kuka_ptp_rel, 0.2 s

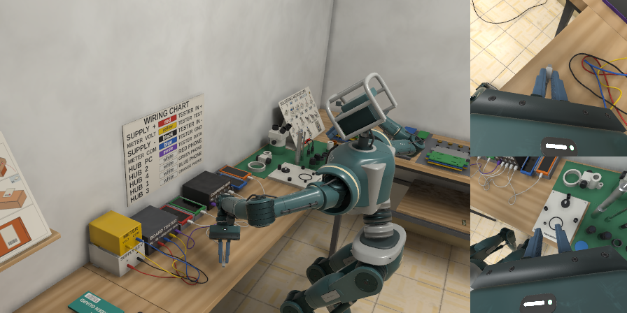R joints 115 119 -82 130 -64 82 -20, 292 -390 259, 54 39 -74, 59 -81 -1, 26. L joints 102 69 -125 108 -107 106 162, 329 473 48, -35 57 -74, 85 52 0, 12. Torso joints 295. Base. Camera -373 1605 1087, 46 -78 -43, -85 -53 4

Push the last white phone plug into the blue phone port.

R: PTP_REL {A1 -0.01, A2 0.08, A3 -0.06, A4 0.01, A5 -0.01, A6 -0.04, A7 -0.09}
L: PTP_REL {A1 2.45, A2 -1.46, A3 1.87, A4 7.71, A5 0.43, A6 4.18, A7 0.47}
L: GRIP(0.0)
